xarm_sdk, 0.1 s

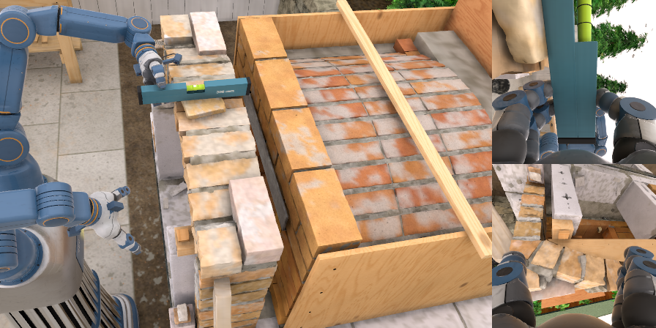R 363 -213 581, 53 25 -81, -17 97 18, 115, tips 0 -72 115, 15 71 117, -15 71 118. L 482 109 681, 20 -97 -14, 2 -14 99, 43, tips 0 34 115, 15 -32 117, -14 -32 117. Camera 442 -788 1513, 20 59 -78, 97 -21 9
right.set_servo_cartesian([363.4, -213.1, 581.5, 167.4, 34.1, -177.0])
right.set_gripper_position(850)
right.move_thumb(0.0, -72.1, 115.3)
right.move_index(15.1, 70.5, 117.5)
right.move_middle(-15.1, 70.8, 117.5)
left.set_servo_cartesian([481.9, 108.6, 681.2, 98.1, -0.7, 11.8])
left.set_gripper_position(322)
left.move_thumb(0.0, 34.3, 114.8)
left.move_index(15.2, -31.6, 116.8)
left.move_middle(-14.4, -31.7, 116.9)

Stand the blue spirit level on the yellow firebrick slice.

right.set_servo_cartesian([363.2, -213.1, 581.6, 167.4, 34.1, -177.0])
right.move_index(15.1, 70.1, 117.2)
right.move_middle(-15.1, 70.7, 117.6)
left.set_servo_cartesian([481.9, 108.2, 680.6, 98.1, -0.9, 11.8])
left.set_gripper_position(342)
left.move_thumb(0.0, 36.5, 115.0)
left.move_index(15.2, -33.6, 116.9)
left.move_middle(-14.9, -33.3, 117.1)
